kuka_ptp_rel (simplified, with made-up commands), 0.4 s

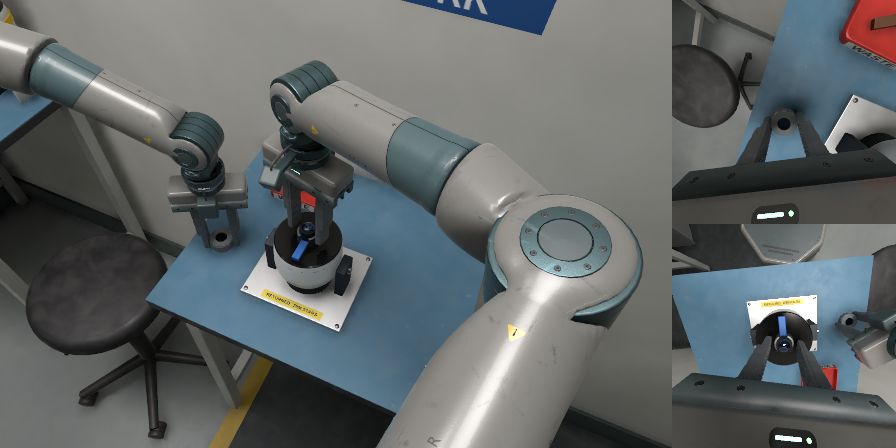R joints 102 5 -101 87 -78 81 -100, 587 80 159, 0 0 -100, 0 100 0, 46. L joints 97 47 -118 114 -95 67 110, 539 263 14, 0 0 -100, 69 -73 0, 45. Torso joints 667. Base. Camera 240 -208 766, 50 34 -80, 60 -80 4

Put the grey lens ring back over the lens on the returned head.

R: PTP_REL {A1 1.12, A2 0.18, A3 0.84, A4 -0.06, A5 1.01, A6 1.06, A7 -0.20}
L: PTP_REL {A1 1.38, A2 0.44, A3 0.63, A4 0.86, A5 1.03, A6 1.16, A7 0.28}
L: GRIP(35.4)
